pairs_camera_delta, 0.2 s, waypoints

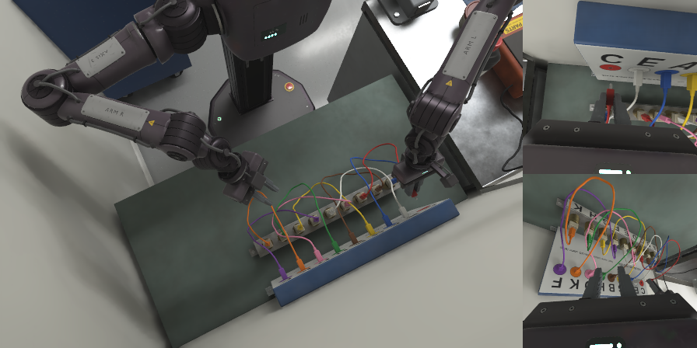R 21 50 904, 59 44 68, 43 -88 20, 26. L 392 39 972, 19 57 80, -90 43 -9, 12. Base. Camera 1143, 0 -22 -98

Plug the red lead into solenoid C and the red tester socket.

R: position x=-24 y=+10 z=-9 rotation rx=+1.3 ry=-2.2 rz=-1.0 | L: position x=+6 y=+10 z=+0 rotation rx=-0.3 ry=+0.0 rz=+0.0 grip=-12 | base forward=+0 left=+0 turn_left=+0.0
